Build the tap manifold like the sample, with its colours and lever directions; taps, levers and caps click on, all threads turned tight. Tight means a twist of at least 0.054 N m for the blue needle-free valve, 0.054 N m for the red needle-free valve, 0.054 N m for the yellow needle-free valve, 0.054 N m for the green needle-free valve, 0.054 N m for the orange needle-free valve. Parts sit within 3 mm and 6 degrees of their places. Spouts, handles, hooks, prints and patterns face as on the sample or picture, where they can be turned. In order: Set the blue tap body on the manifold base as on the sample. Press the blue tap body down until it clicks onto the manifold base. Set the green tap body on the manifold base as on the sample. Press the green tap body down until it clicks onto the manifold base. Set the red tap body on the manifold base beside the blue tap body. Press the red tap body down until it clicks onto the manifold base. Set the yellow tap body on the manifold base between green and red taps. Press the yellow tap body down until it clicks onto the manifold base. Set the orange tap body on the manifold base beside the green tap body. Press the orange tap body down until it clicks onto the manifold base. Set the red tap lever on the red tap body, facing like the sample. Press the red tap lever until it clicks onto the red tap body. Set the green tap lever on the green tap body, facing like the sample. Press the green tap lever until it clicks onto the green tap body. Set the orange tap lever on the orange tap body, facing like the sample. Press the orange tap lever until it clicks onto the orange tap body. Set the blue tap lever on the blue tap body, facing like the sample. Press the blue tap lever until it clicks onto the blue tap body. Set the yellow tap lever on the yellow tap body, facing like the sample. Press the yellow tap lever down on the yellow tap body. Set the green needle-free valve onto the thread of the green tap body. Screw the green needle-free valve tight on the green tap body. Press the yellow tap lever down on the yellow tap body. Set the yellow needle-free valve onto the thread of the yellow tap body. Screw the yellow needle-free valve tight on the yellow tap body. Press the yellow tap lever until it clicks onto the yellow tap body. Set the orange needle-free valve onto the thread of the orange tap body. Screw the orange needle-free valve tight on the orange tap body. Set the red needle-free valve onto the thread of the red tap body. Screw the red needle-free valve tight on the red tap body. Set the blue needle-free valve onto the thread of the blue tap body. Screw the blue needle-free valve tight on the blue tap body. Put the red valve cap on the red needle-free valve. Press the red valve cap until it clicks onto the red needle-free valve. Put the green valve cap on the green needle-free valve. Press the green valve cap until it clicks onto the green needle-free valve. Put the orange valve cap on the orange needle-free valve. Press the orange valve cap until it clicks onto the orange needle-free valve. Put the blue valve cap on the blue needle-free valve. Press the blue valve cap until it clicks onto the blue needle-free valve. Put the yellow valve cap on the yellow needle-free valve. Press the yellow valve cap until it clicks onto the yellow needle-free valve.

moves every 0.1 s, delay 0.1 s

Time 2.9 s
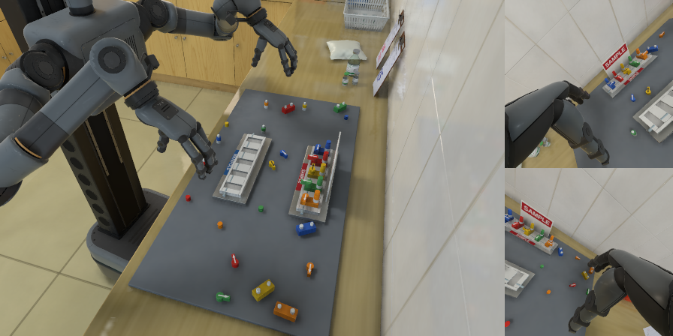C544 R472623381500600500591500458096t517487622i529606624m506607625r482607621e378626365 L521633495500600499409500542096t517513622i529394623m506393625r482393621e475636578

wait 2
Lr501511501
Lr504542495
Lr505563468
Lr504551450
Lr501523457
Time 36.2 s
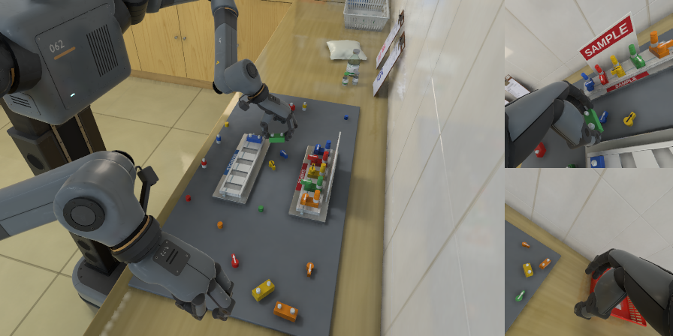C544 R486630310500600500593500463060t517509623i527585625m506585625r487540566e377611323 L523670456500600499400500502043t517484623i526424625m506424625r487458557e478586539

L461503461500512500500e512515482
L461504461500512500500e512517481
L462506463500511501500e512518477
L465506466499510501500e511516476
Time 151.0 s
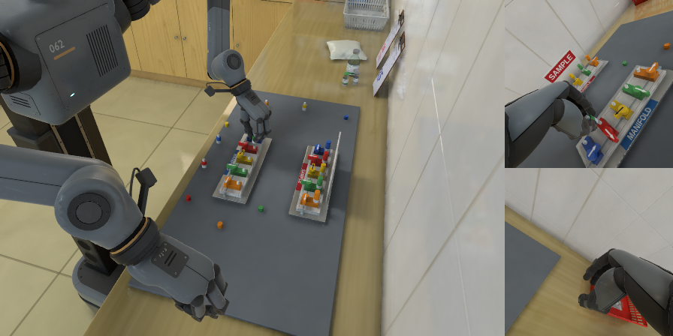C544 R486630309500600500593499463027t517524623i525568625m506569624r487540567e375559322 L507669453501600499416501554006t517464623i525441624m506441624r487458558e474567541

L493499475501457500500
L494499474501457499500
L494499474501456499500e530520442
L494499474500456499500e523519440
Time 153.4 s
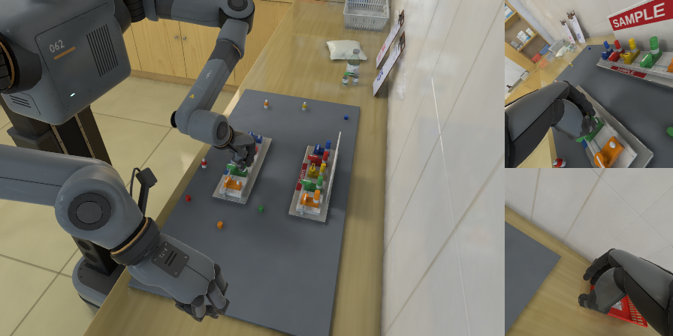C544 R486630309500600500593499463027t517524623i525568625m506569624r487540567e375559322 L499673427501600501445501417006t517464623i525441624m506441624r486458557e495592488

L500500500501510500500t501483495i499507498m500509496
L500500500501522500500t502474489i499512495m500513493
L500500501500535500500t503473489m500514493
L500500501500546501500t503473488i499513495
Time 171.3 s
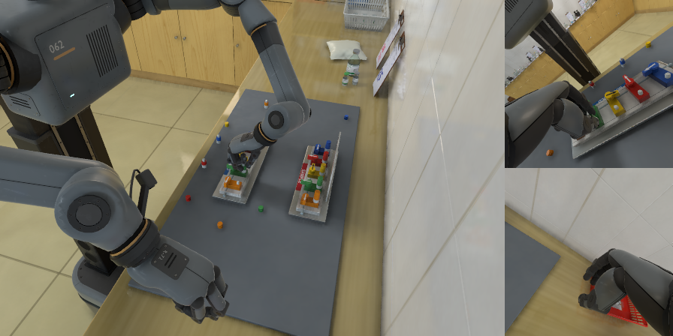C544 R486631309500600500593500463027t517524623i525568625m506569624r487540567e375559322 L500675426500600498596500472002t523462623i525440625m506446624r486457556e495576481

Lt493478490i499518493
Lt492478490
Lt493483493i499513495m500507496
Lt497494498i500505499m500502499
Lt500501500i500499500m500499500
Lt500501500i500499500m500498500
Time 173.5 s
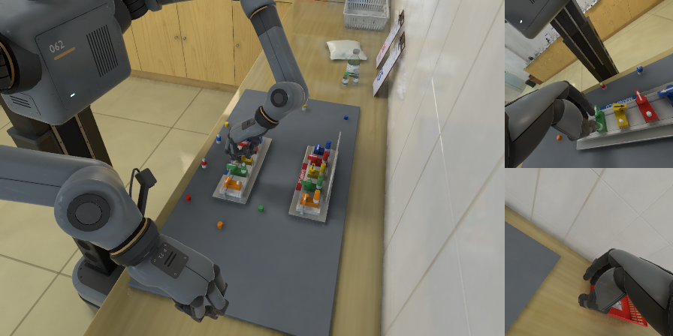C544 R486630309500600500593500463027t517524623i525568625m506569624r487540567e375559322 L500667429501600497600500510007t517464622i525441624m506439624r487460565e495569494

L497501508497457502500
L498502509497457502500
L498502509497458502500
L498503508497458503500
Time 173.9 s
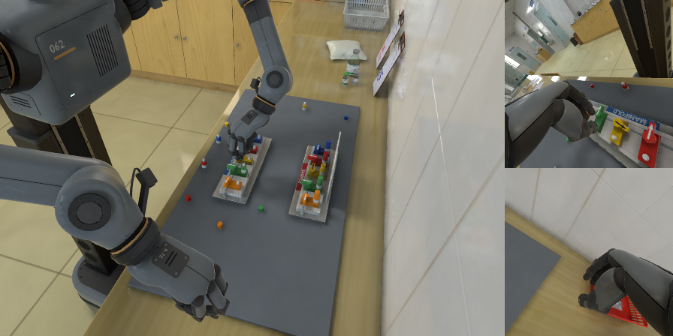C544 R486630309500600500593500463027t517524623i525568625m506569624r487540567e375559322 L499667433501600494574503567012t517467623i525439624m506439624r487460567e491568514

L498503508497458503500
L498503508497460503500
L498502507497463503500
L499502505498473502500
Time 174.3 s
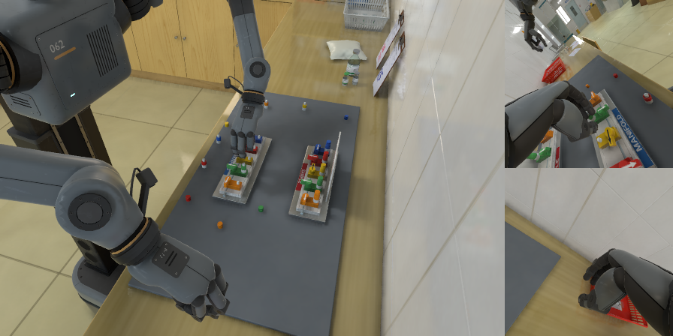C544 R486630309500600500593500463027t517524623i525568625m506569624r487540567e375559322 L499668436501600490520509597012t517467623i525439624m506439624r487460567e483569530

L499502504499484501500
L500501501500493500500
hold
L500500500500500500500
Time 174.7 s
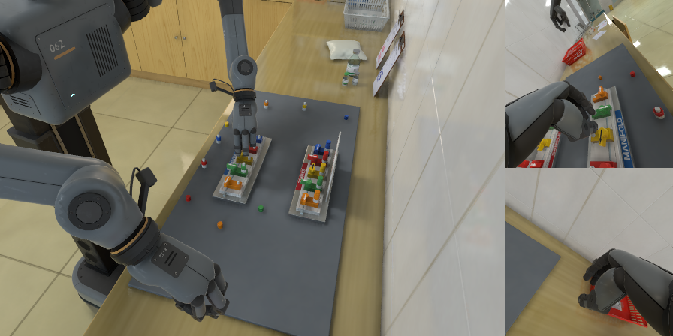C544 R486630309500600500593499463027t517524623i525568625m506569624r487540567e375559322 L498668438502599489491511599012t517467623i525439624m506439624r487460567e479570536

hold
hold
L499503500
L500506500
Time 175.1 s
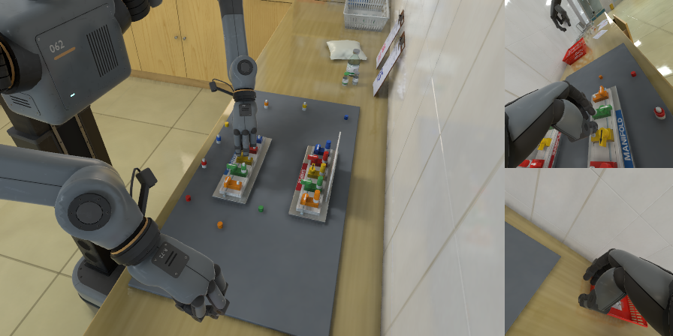C544 R486630309500600500593500463027t517524623i525568625m506569624r487540567e375559322 L498668438502599489491511599012t517467623i525439624m506439624r487460567e479570536

L500509500
L500510500499500500500
L501510501
L502509502
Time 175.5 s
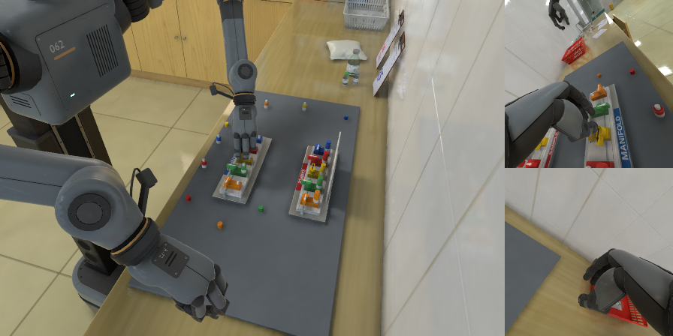C544 R486630309500600500593500463027t517524623i525568625m506569624r487540567e375559322 L498672438502599488491512599012t517467623i525439624m506439624r487460567e480574536

L502511502
L503514501t498503501
L503515501t498505502
L503517501
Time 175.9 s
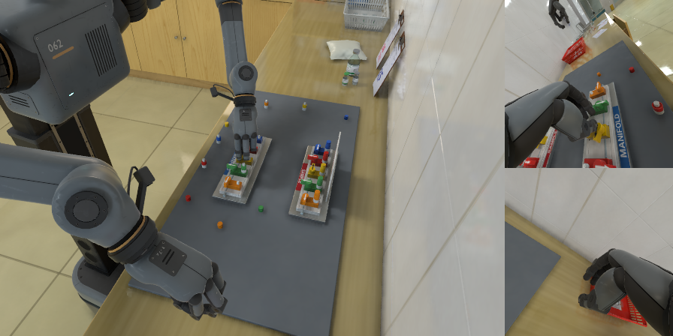C544 R485630310501600500593499464027t517524623i525568625m506569624r487540567e375559322 L499673439502599488491512599008t518464622i525439624m506439624r487460567e480576536

Lt497508503
R503502498 L503517499
Lt496511504
Lt496512504
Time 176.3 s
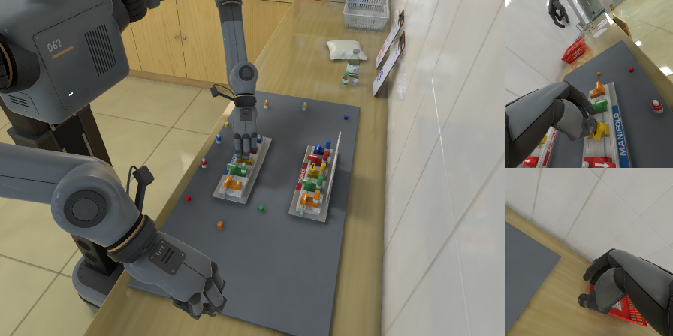C544 R485630310501600500593499464027t517524623i525568625m506569624r487540567e375559322 L499673439502599488491512599007t519462621i525439624m506439624r487460567e480576536

L503516499t495517503i500496500m500496500
L502514499t495523502i501492500m500492500
R505502499 L502509501t495525502
R505501500 L503499504500497500500t495525502
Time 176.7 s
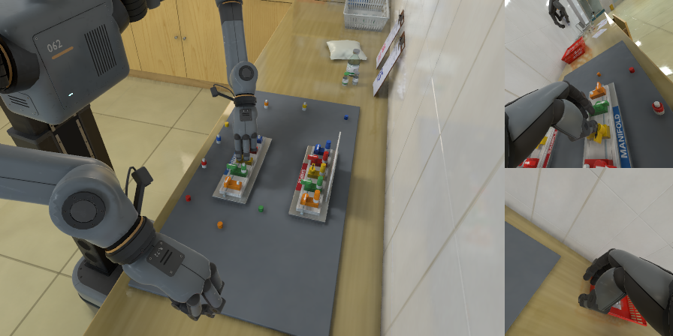C544 R485630309501600500593499463027t517524623i525568625m506569624r487540567e375559322 L499673438502599488491512599014t518466622i525435624m506435624r487460567e480575536

L505491511500494500500t496524502
R502499502 L513487523500487501500t497517500
L522485535500480502500t502494499
R499499501 L526488541500475503500t503486499
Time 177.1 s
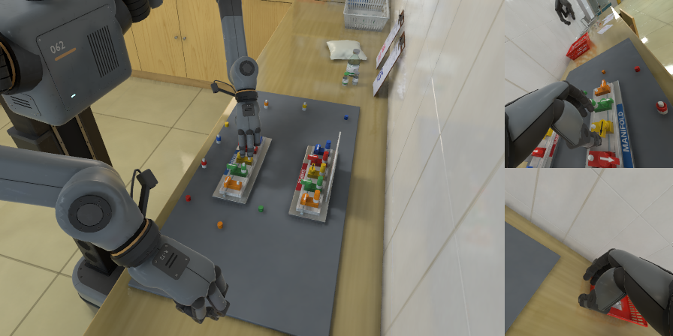C544 R486631309500600500593500463027t517524623i525568625m506569624r487540567e375559322 L502670443502599490481511598043t513491624i526431624m506431624r487460567e476571539

L529493543501473503500
R499501499 L531496543502473502500t502492500
L532498544502473502500
L532500545502472502500
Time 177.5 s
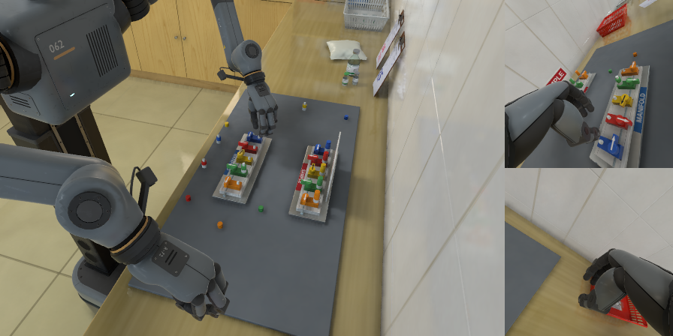C544 R486630310500600500593499463027t517524623i525568625m506569624r487540567e375559322 L514666462501600491445508583030t516477623i526431624m506431624r487460567e466566548

L531502545502472502500e485502511
L531503546502473502500
L530505547502473501500
L532506545502473500500
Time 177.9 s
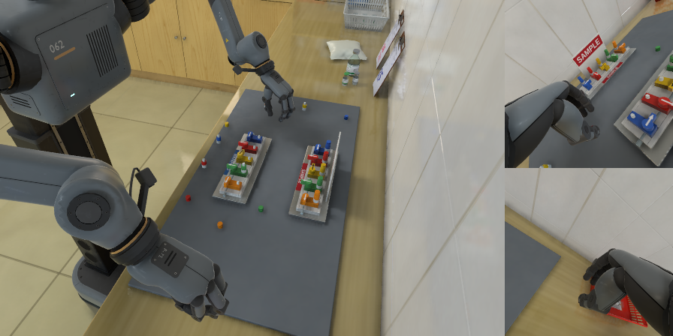C544 R486630309500600500593499464027t517524623i525568625m506569624r487540567e375559322 L528667482500600494416504554028t517475624i526431624m506431624r487460567e459566552

L531508544502473501500
L531509544502473501500
L530511544502473501500
L529512543502474501500
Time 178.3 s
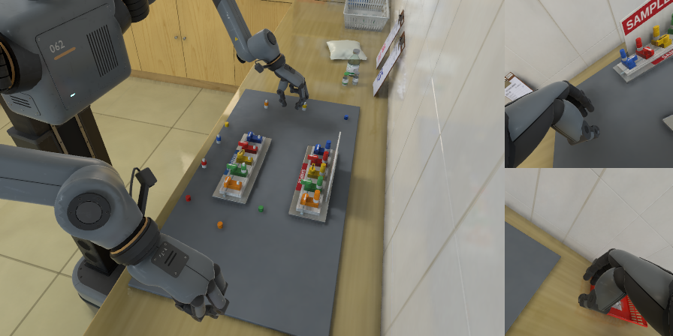C544 R486630309500600500593499463027t517524623i525568625m506569624r487540567e375559322 L542670502501600496401501516028t517475624i526431624m506431624r487460567e460567552

L527512539503476500500
L521509529502482500500
L513506518501489500500
R500500500 L506503508501495499500
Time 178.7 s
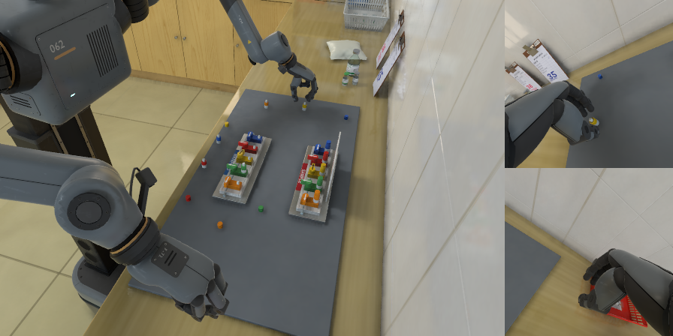C544 R486630309500600500593499463027t517524623i525568625m506569624r487540567e375559322 L553675518500600498402500481028t517475624i526431624m506431624r487460567e466570549

hold
hold
hold
L501502500
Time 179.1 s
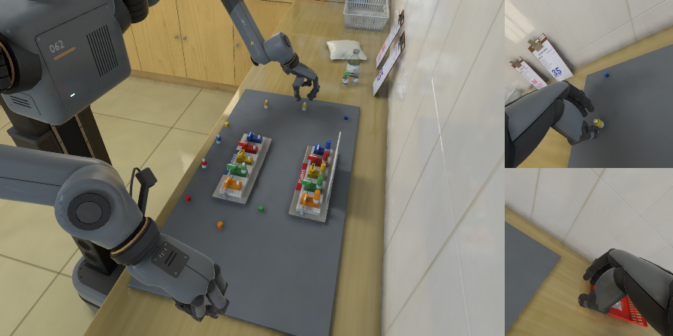C544 R486630309500600500593499463027t517524623i525568625m506569624r487540567e375559322 L554676520501600499403501477028t517475624i526431624m506431624r487460567e467571548

L502506501e506499495
L503510501e508502494
L503512500
L501514500
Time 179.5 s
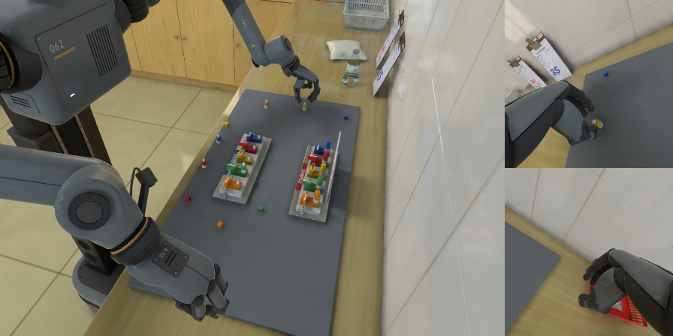C544 R486630309500600500593499463027t517524623i525568625m506569624r487540567e375559322 L555679520501600499403501477028t517475624i526431624m506431624r487460567e469571546

L500512499t500498500i500502500m500502500
L500509500t500495500i500504500m500504500
L500505500m500504500
L500503500t500495500i500504500m500504500
